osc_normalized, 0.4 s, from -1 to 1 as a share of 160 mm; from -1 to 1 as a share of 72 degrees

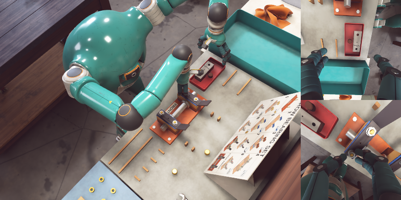R 396 54 109, -1 0 -100, 63 -78 -1, 19, tips 0 -19 146, 12 18 146, -12 18 147. L 421 236 175, -1 0 -100, -100 4 1, 115, tips 0 66 145, 12 -65 147, -12 -65 147. Base. Camera 816 -483 1209, -39 32 -86, 76 64 -11

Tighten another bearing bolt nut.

[-0.006, -0.010, -0.005, 0.004, -0.005, 0.700, 0.70, 0.000, 0.000, 0.000, 0.000, 0.000, 0.000, 0.000, 0.000, 0.000, 0.000, 0.000, 0.000, 0.000, 0.000, 0.000, -0.83, 0.000, 0.000, 0.000, 0.000, 0.000, 0.000, 0.000, 0.000, 0.000, 0.000, 0.000, 0.000]
